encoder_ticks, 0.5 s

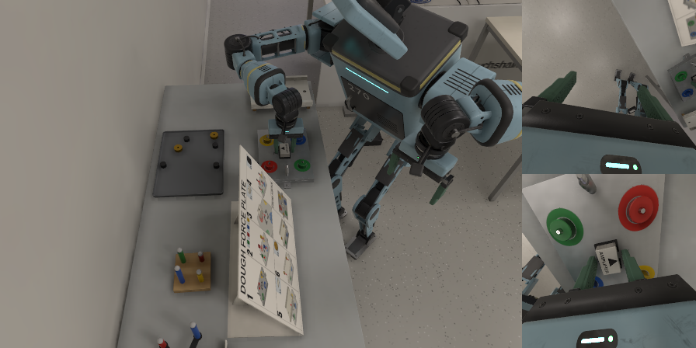R joints 115 32 -89 117 -93 90 -147, 423 -97 43, 0 0 -100, 79 -62 0, 45. L joints 11 131 33 104 130 -89 32, 435 348 288, 0 0 -100, 0 -100 0, 110. Torso joints 387. Base. Camera 1069 535 1006, -41 -48 -77, -76 66 -1
3354,2408,1035,3376,988,3075,377,45,2168,3540,2427,3228,3526,1034,2413,110,387,0,0,2048

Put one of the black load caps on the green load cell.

3394,2413,1073,3366,1045,3113,430,37,2168,3540,2427,3228,3526,1034,2412,110,387,0,0,2048
